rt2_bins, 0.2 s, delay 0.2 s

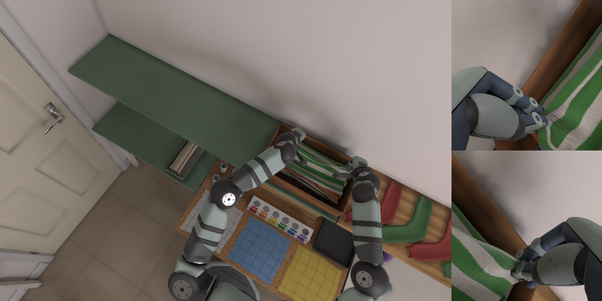R 708 -107 518, 12 1 -99, 99 6 12, 0, tips 10 38 105, 18 41 105, 4 41 107, -10 38 102. L 698 118 512, 10 -2 -100, -98 18 -10, 0, tips 15 -33 105, 18 -44 106, 4 -36 104, -11 -38 102. Base. Camera 132 172 1431, 39 17 -91, 50 -86 6

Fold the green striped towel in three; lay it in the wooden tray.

0 128 128 128 128 128 128 255 128 128 128 128 128 128 128 128 128 128 128 128 129 129 128 128 128 128 255 128 128 128 128 128 128 128 128 128 128 128 128 128 128 128
